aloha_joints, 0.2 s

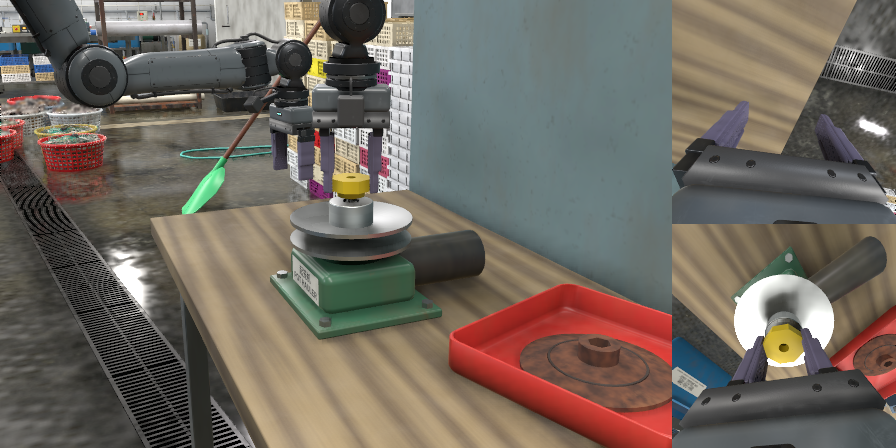R joints 87 41 -113 114 -68 -12 -76, 393 -198 164, 0 0 -100, 83 -55 0, 47. L joints 19 -1 3 78 -16 -97 13, 540 240 80, 0 0 -100, 0 100 0, 94. Torso joints 544. Camera -78 -931 380, 50 81 -30, 85 -52 0
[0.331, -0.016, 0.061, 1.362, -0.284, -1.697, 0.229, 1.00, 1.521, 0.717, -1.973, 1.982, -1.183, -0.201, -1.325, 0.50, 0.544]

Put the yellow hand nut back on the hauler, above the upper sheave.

[0.331, -0.016, 0.061, 1.360, -0.284, -1.695, 0.229, 1.00, 1.488, 0.725, -1.938, 1.974, -1.201, -0.216, -0.876, 0.40, 0.545]
